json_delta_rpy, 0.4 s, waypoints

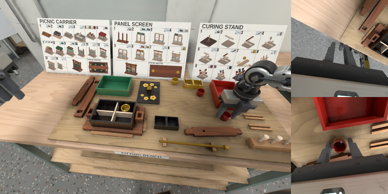R 353 -394 36, 0 0 -100, -27 -96 0, 47. L 439 330 194, -1 0 -100, 0 -100 0, 24. Base. Head -10 46. Camera 119 -14 451, 68 -12 -72, -17 -98 0

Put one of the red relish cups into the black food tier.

{"right": {"position": {"x": 0.0, "y": 0.0, "z": 6.6}, "rotation": {"roll": 0.0, "pitch": -0.1, "yaw": 0.0}, "grip": 0.29}, "left": {"position": {"x": 0.0, "y": 0.2, "z": -0.2}}, "head": {"pan": -0.1, "tilt": 0.0}}
